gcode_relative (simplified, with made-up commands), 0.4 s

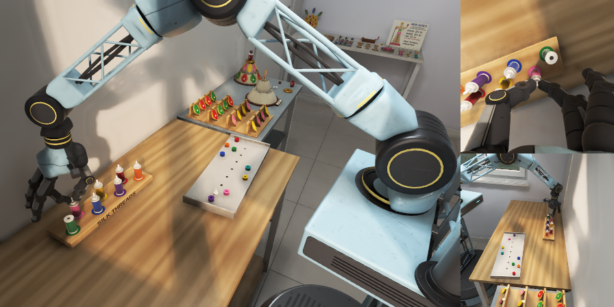R 784 376 99, 2 7 -100, 25 96 8, 0, tips 0 -13 175, 30 94 177, 0 10 178, -30 96 176. Camera 94 637 713, 44 -69 -58, -81 -58 6

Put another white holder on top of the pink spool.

G91 G1 X0.0 Y0.1 Z0.0 A0.0 B0.0 C0.0 S11.4
M100 (thumb) 0.0 -15.6 3.4
M100 (index) 0.0 4.7 -2.5
M100 (middle) 0.0 21.0 6.4
M100 (ring) 0.0 5.7 -3.1
